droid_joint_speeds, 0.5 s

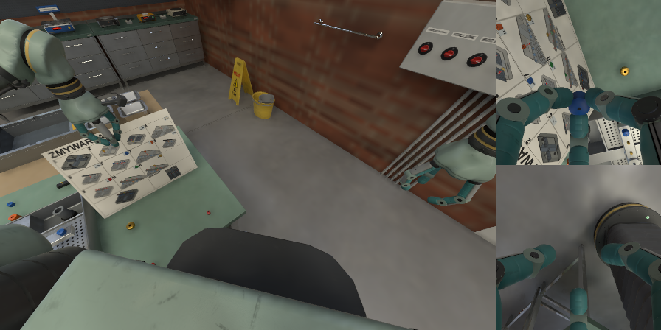R joints 110 71 -101 115 -119 116 35, 409 -384 289, 0 1 -100, -87 50 0, 48, tips 0 -32 147, 28 16 147, -28 16 147. L joints 123 80 -111 102 -126 125 -143, 393 498 312, 0 1 -100, -50 -87 -1, 14, tips 0 16 146, 13 -7 146, -13 -7 146. Torso joints 480. Base. Camera 104 10 660, 61 13 -78, 20 -98 0

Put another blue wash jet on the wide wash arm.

[-0.01, -0.01, -0.01, -0.03, 0.00, -0.01, -0.02, 0.66, 0.000, 0.000, 0.000, 0.000, 0.000, 0.000, 0.000, 0.000, 0.000, -0.01, -0.03, 0.00, -0.01, 0.01, -0.01, 0.01, 1.00, 0.000, 0.000, 0.000, 0.000, 0.000, 0.000, -0.003, 0.001, 0.000, 0.000, -0.210, 0.181, -0.274]
